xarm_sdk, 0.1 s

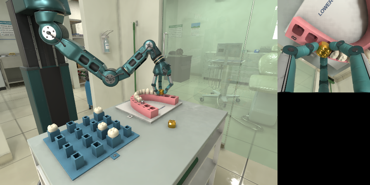R 504 320 68, 0 -1 -100, -99 -15 0, 27, tips 0 -22 152, 19 11 152, -19 11 152. Base. Camera 875 -359 321, -58 75 -32, 79 61 -2
arm.set_servo_cartesian([503.8, 320.1, 68.0, -179.9, -0.7, -81.2])
arm.set_gripper_position(157)
arm.move_thumb(0.0, -21.6, 151.7)
arm.move_index(19.3, 11.2, 151.9)
arm.move_middle(-19.1, 11.0, 152.0)
base.move(0.0, 0.0, 0.0)

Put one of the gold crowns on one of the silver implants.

arm.set_servo_cartesian([503.9, 320.2, 61.8, -179.9, -0.6, -81.2])
arm.set_gripper_position(73)
arm.move_thumb(0.0, -7.4, 145.3)
arm.move_index(1.2, 0.7, 142.0)
arm.move_middle(-1.1, -1.0, 142.0)
